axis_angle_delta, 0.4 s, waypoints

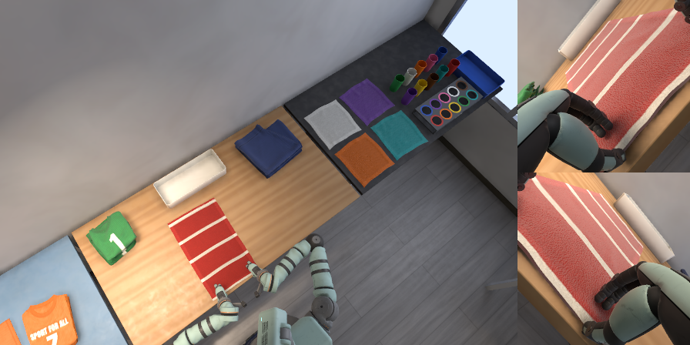R 490 -98 794, 10 0 -100, 99 3 10, 25, tips 12 21 104, 17 58 106, 3 59 106. L 497 82 798, 10 -2 -99, -99 12 -10, 25, tips 13 -20 104, 17 -58 105, 4 -58 105. Base. Camera 318 119 2662, 28 -28 -92, -61 -79 5

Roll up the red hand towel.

right position: 0.0 0.0 -0.3; gripper: 2.7; thumb: 0.0 -0.1 0.1; index: 0.0 0.0 0.0; middle: 0.0 0.0 0.0
left position: 0.1 0.0 -0.2; thumb: 0.0 0.0 0.0; index: 0.0 0.0 0.0; middle: 0.0 0.0 0.0
base: 0.0 0.0 0.0
